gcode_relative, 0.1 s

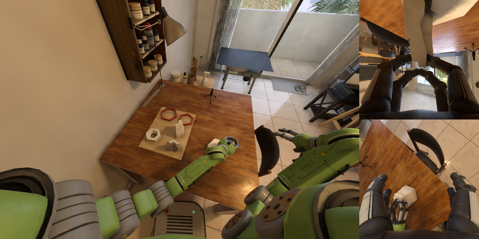R 399 -520 326, 44 -15 -88, -81 -48 -33, 126, tips 18 -74 147, 18 74 147, -18 74 147, -18 -74 147. L 486 -321 179, 58 -64 -51, 75 66 1, 19, tips 19 18 145, 18 -17 146, -18 -4 146, -18 4 146. Base. Camera 109 -1 862, 63 2 -78, 4 -100 0

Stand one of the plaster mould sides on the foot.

T2 G91 G1 X1.2 Y3.4 Z-1.5 A0.0 B0.0 C0.0 S4.3
